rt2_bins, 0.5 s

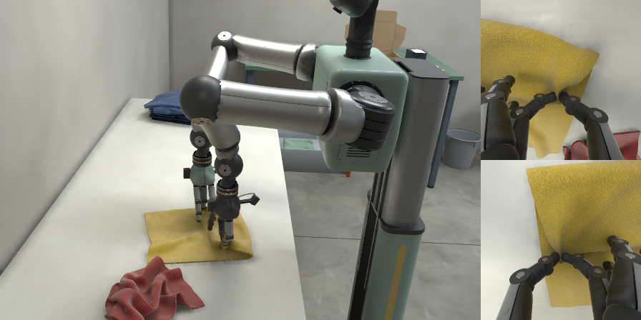R 451 -134 840, 0 0 -100, -27 96 -1, 0, tips 0 -10 144, 23 78 145, 0 7 145, -23 77 145. L 369 61 841, 1 0 -100, -31 95 0, 1, tips 0 5 144, 23 -78 145, 0 -13 145, -23 -78 145. Base. Camera 344 1246 1625, -1 -91 -41, -100 -1 5

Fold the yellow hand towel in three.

0 136 130 117 128 128 128 255 128 128 128 128 128 128 128 128 128 128 128 128 132 130 120 128 128 128 255 128 128 128 128 128 128 128 128 128 128 128 128 128 128 128
